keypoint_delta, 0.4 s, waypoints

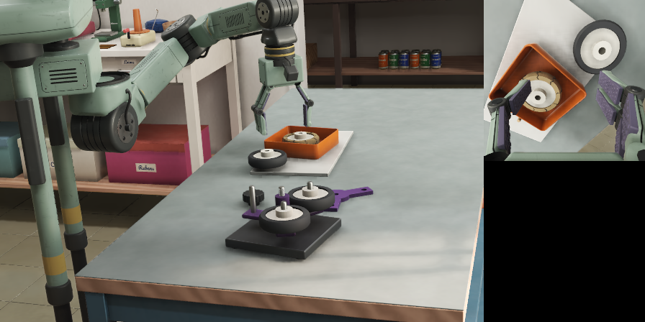R 58 460 1684, 1 100 0, -97 1 -25, 91. Base. Camera 543, -2 30 95, 100 7 0

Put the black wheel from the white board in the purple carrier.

R458505445500501490496499509 B500500500
